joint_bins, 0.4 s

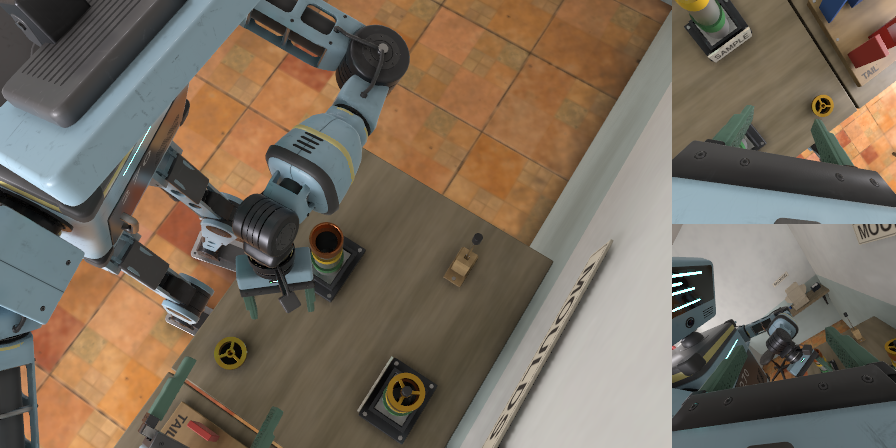R joints 43 56 9 110 -41 78 -19, 392 -283 441, 7 99 -7, 90 -10 -44, 110. L joints 92 4 -87 108 -118 81 43, 359 -123 156, 17 -32 -93, -86 -51 1, 81. Torso joints 472. Camera 539 -296 1268, -13 29 -95, 92 39 -1

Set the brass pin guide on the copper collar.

128 128 128 128 128 128 128 255 111 94 105 96 118 105 93 187 128
